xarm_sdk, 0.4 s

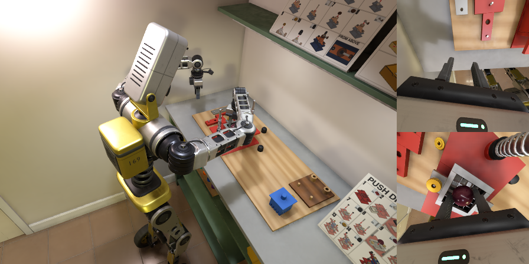R 539 -19 120, -1 0 -100, 51 -86 0, 48. L 509 280 183, 0 0 -100, -50 -87 0, 42. Base. Camera -258 -700 987, 46 59 -66, 79 -62 0
right.set_servo_cartesian([539.1, -19.2, 120.3, -179.9, 0.3, 30.6])
right.set_gripper_position(372)
left.set_servo_cartesian([508.7, 279.9, 183.4, 179.7, 0.1, -29.8])
left.set_gripper_position(324)
base.move(0.0, 0.0, 0.0)

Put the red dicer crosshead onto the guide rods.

right.set_servo_cartesian([539.1, -19.3, 131.2, -179.9, 0.3, 30.6])
right.set_gripper_position(488)
left.set_servo_cartesian([508.5, 279.8, 183.6, 179.7, 0.1, -29.8])
